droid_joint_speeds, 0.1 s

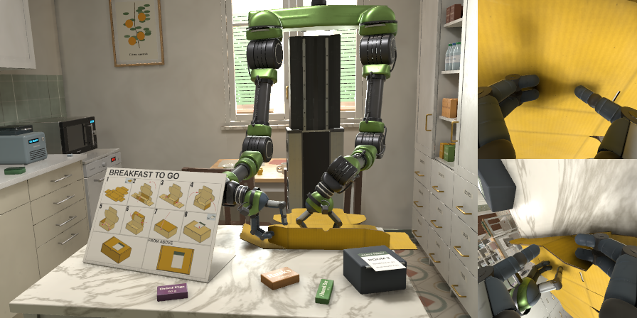R joints 24 10 73 83 -89 84, 558 -209 924, 26 63 -73, -31 -67 -68, 49, tips 0 -33 130, 12 32 131, -12 33 131. L joints -30 8 83 37 -72 113, 455 -71 863, 0 -2 -100, -2 -100 2, 49, tips 0 33 130, 12 -33 131, -12 -33 130. Torso joints 740. Base. Camera 1800 -283 1381, -98 -3 -18, -3 100 -4

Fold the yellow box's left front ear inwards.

[-0.28, -0.17, 0.29, -0.10, 0.17, 0.36, 0.62, 0.000, 0.000, 0.000, 0.000, 0.000, 0.000, 0.000, 0.000, 0.000, 0.00, 0.00, 0.00, 0.00, 0.00, 0.00, 0.59, 0.000, 0.000, 0.000, 0.000, 0.000, 0.000, 0.000, 0.000, 0.000, 0.000, 0.000, 0.000, 0.00]
